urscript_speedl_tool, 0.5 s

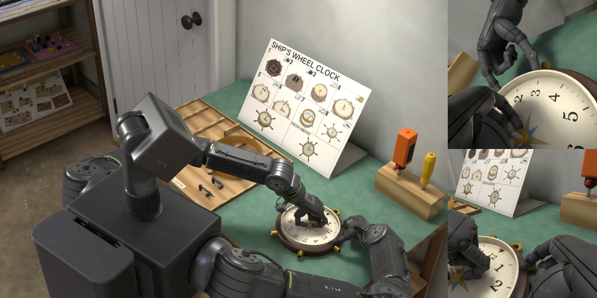R 309 1221 1151, -60 74 30, 44 -1 90, 41, tips 16 3 104, 15 75 106, 5 37 61, -8 34 54, -18 33 49. L 230 1237 1188, -2 100 1, -100 -2 8, 9, tips 14 -24 89, 15 -54 90, 5 -37 57, -8 -34 51, -18 -33 46. Base. Camera 2054, 0 63 78, 100 1 0

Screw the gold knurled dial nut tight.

speedl(in_tool([0.000, 0.000, 0.000, 0.00, 0.00, 0.00]), a=5) # right
rq_move(134) # right
set_thumb([0.000, 0.000, 0.000]) # right
set_index([0.000, 0.000, 0.000]) # right
set_middle([0.000, 0.000, 0.000]) # right
set_ring([0.000, 0.000, 0.000]) # right
set_little([0.000, 0.000, 0.000]) # right
speedl(in_tool([0.000, 0.004, -0.002, 0.02, -0.01, -1.69]), a=5) # left
rq_move(240) # left
set_thumb([0.002, -0.008, 0.003]) # left
set_index([0.000, 0.003, 0.001]) # left
set_middle([0.000, 0.000, 0.012]) # left
set_ring([0.000, 0.000, 0.010]) # left
set_little([0.000, 0.002, 0.008]) # left
set_base([0.000, 0.000, 0.000])
